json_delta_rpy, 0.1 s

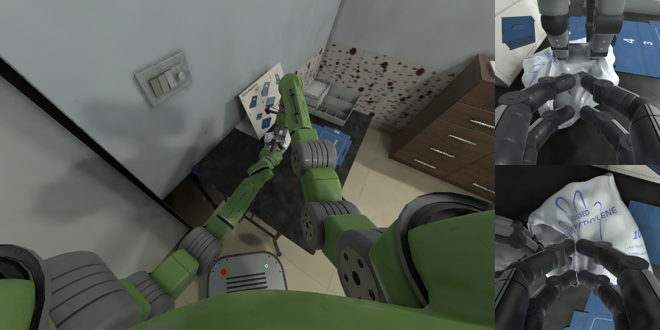R 656 -237 826, 0 0 -100, 89 -46 0, 0, tips 18 -8 149, 18 6 147, -18 7 148, -18 -8 149. L 605 -208 797, 78 -46 -42, -51 -86 0, 4, tips 18 10 147, 18 -10 146, -18 -10 147, -18 10 147. Base. Head -7 56. Camera 104 -10 1425, 55 -7 -83, -12 -99 0

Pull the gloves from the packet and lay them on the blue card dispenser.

{"left": {"position": {"x": 3.5, "y": -1.3, "z": -1.7}, "rotation": {"roll": -0.3, "pitch": -0.5, "yaw": 0.0}}}
